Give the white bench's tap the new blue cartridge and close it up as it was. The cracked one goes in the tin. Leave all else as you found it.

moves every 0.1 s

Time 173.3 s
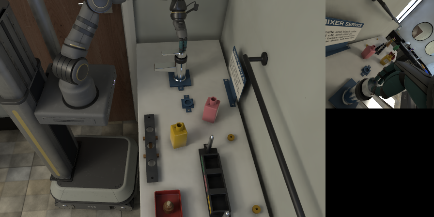C553 R519704484500600500509500400015t513525604i518553605m504553605e442646480

R500512499
R501512499
R501516499
R501520499t500501500
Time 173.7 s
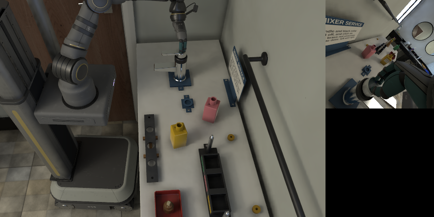C553 R519705483501600500508500400015t513525604i518552605m504552605e442646481

R501520500
Rm500502501
R503501500500500501500t500501501i500503501m500504501
R503501500500500500500
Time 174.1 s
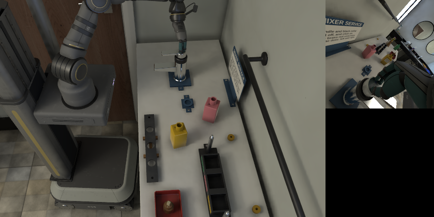C553 R519705483502600501508501400015t513525604i518552605m504552605e442646480

Rm500504501
Ri501503501
Rt502499500
R501501499
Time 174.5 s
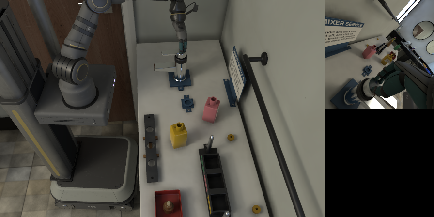C553 R519705484502600501508501400016t511526605i518554606m504555605e441646480

R501499499500500501500t503496500i500506500m500505501
R500494498499500502500t502489500i500512500m500511501
R499491498499500503500t500485500i500519499m500518500
Rt499483500i500517499m500518499
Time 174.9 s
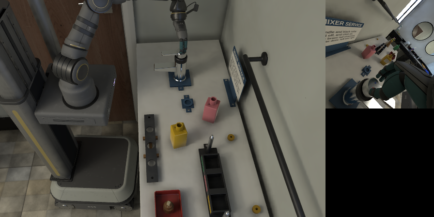C553 R519704483500600500508500400036t513517605i518565606m503565606e442646480

Rt499486500m500512499
Ri500505500m500505499
Rm500501500
hold
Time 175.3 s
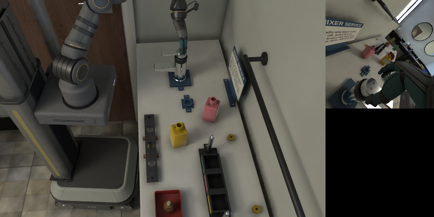C553 R519703483499600500508500400060t512503605i518576605m503576605e442646480

hold
hold
R499504498
R498509498
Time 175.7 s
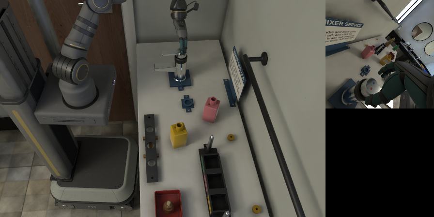C553 R519703483499600500508500400061t512503605i518576605m503576605e442646480

R498513498
R499515498
R500515498
R500514498
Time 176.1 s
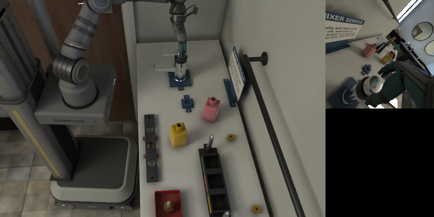C553 R518708483499600500508500400061t512503605i518576605m503576605e442646481

R500509499
hold
hold
hold
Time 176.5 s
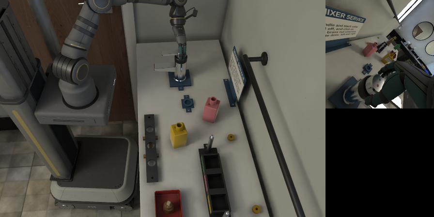C553 R518710483499600500508500400061t512503605i518576605m503576605e442647481

Rt500501500i500496500m500497500
Rt500503500i500494500m500495500
Ri500494500m500495500
Rt500503500i500494500m500495500
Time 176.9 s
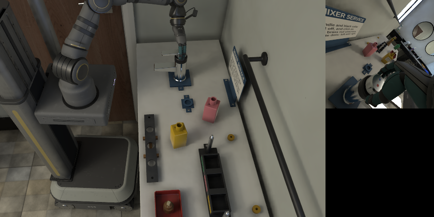C553 R518710483499600500508500400054t513505605i518571605m503572605e442647481

Rt500503500i500495500m500495500
Rt500503500i500495500m500495500
Rt500503500i500495500m500495500
Rt500503500i500495500m500495500
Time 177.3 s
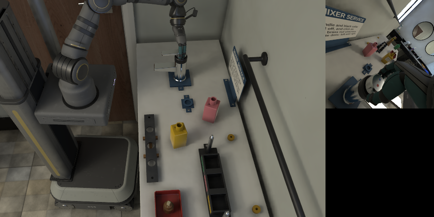C553 R518710483499600500508500400046t513508605i518565605m504567605e442647481

Rt500503500i499500500m500495500
Rt500504500i500501500m500495500
Rt500504500m500495500
Rt500505500m500500499
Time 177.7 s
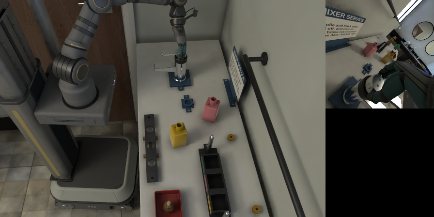C553 R518710483499600500508500400040t513511605i518566605m503562606e442647481

Rt501511498i500492499m500496498
Rt502523495i499485497m500492497
Rt503532490i499479494m500487496
Rt502524495i499484497m500490498
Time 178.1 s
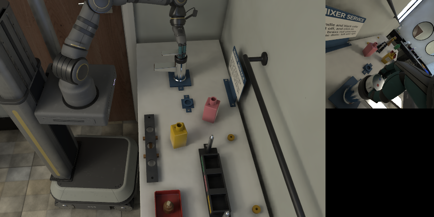C553 R518710483499600500509500400036t512514604i518564605m503561605e442647481

Rt503524494
R501498499t503527493i499482496m501490497
R501497499t504531491i499480495m501489497
R500497499500500500500
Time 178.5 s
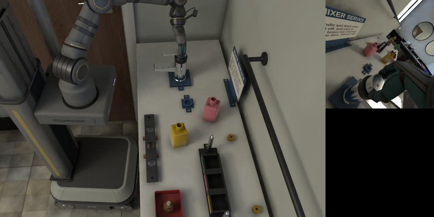C553 R518710483499600500509500400036t512513605i518563605m503561605e442647481

hold
Rm501489496
hold
hold
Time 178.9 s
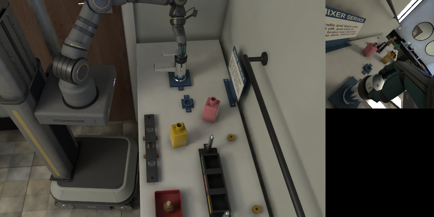C553 R518710483499600500509500400036t512513605i518563605m503561605e442647481

R501498499t502516497i500490498m500494498
R501499499t500501500i500501500m499500500
R500500499t500499500m500501500
Rt500499500i500502500m500502500
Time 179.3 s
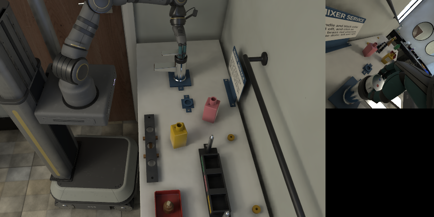C553 R518710483499600500509500400039t512511605i518565605m503562606e442647481

Rt500499500i500502500m501502500
R500498499t500498500i500503500m500503500
R500488499t501493500i500508500m500509500
R499476498500499499500t501490500i500512500m500513500
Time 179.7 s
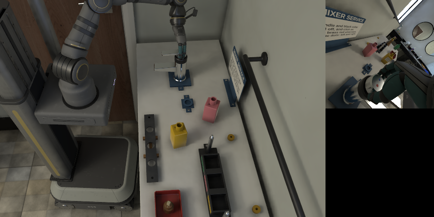C553 R518709483499600500509500400046t512509605i518569606m503566606e442647481

R494467496501496493500t501486500i500516500m500516500
R488464494503493487500i500510500m500512500
R479464491504490483500
R473465488505489481500
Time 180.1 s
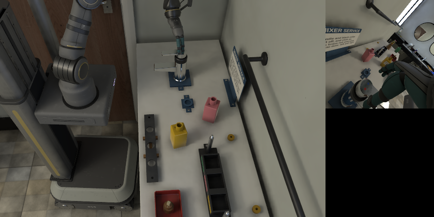C553 R515698482511599503515501401075t513495605i518583606m503582606e432638475

R468467486505488480500
R466470485505488480500t500501500
R467475485505488481500
R470479487505489483500
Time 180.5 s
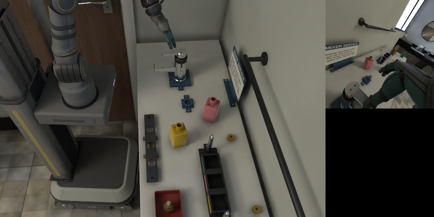C553 R504687477533594511529501404075t513496605i518583606m503583606e421625447

R476482489504490485500
R482485492503493488500
R489489495
R495494497501498496500
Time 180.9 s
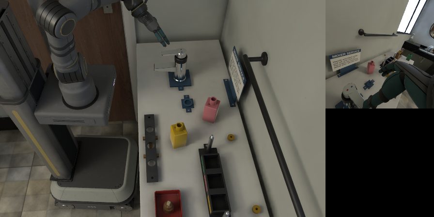C553 R498682475544588518538500407074t513496605i518583606m503583606e423627424

hold
hold
hold
hold
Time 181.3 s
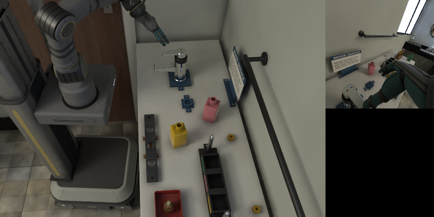C553 R497681475546586519539500408074t513496605i518583606m503583606e423627423

hold
hold
hold
hold
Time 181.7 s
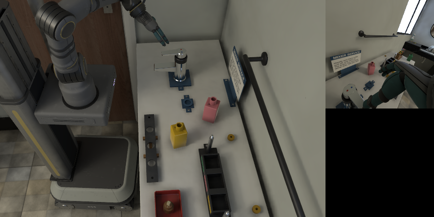C553 R497681475546587519539500408074t513496605i518583606m503583606e423627423

hold
hold
hold
hold
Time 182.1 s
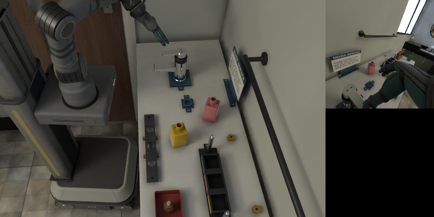C553 R497681475546587519539500408074t513496605i518583606m503583606e423627423

hold
hold
hold
hold
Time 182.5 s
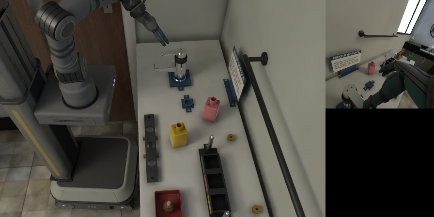C553 R497681475546587519539500408074t513496605i518583606m503583606e423627423

done
